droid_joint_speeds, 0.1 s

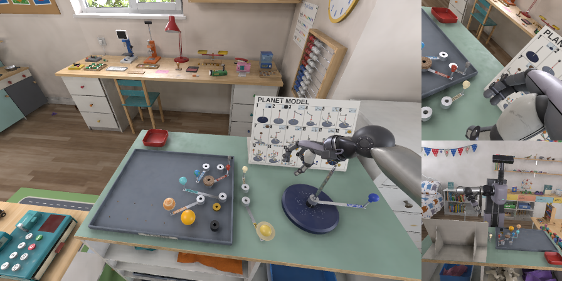R joints 139 91 51 106 -74 -59 14, 466 -304 1020, -4 38 -93, 99 11 0, 40, tips 12 13 104, 20 65 105, 5 66 105, -8 34 56. Torso joints 756. Base. Head -8 41. Camera 134 -14 1438, 75 -10 -65, -14 -99 0

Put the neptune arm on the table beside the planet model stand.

[0.24, 0.01, 0.26, -0.80, 0.31, -0.79, -0.72, 0.50, 0.000, 0.000, 0.000, 0.000, 0.000, 0.000, 0.000, 0.000, 0.000, 0.000, 0.000, 0.000, 0.000, 0.000, 0.000, 0.00, 0.00, 0.00]
